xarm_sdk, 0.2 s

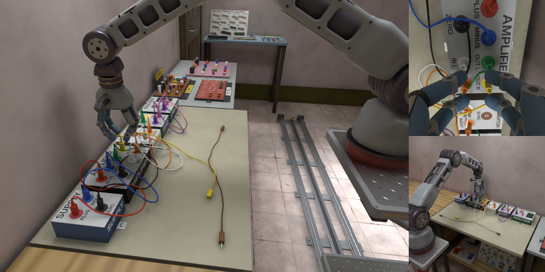R 965 14 138, 0 -8 -100, 100 -1 0, 21, tips 18 -19 147, 18 18 147, -18 18 147, -18 -18 147. Base. Camera 659 655 514, 9 -86 -49, -99 -11 2
arm.set_servo_cartesian([965.4, 13.8, 138.4, 179.8, 4.5, 89.6])
arm.set_gripper_position(143)
arm.move_thumb(18.3, -19.3, 147.1)
arm.move_index(18.4, 17.8, 146.6)
arm.move_middle(-18.4, 18.2, 146.7)
arm.move_ring(-18.4, -18.5, 146.8)
base.move(0.0, 0.0, 0.0)

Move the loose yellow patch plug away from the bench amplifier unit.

arm.set_servo_cartesian([943.4, 24.5, 149.4, 179.5, -5.6, 89.6])
arm.set_gripper_position(103)
arm.move_thumb(18.3, -15.3, 147.1)
arm.move_index(18.4, 13.8, 146.6)
arm.move_middle(-18.4, 14.2, 146.7)
arm.move_ring(-18.4, -14.5, 146.8)
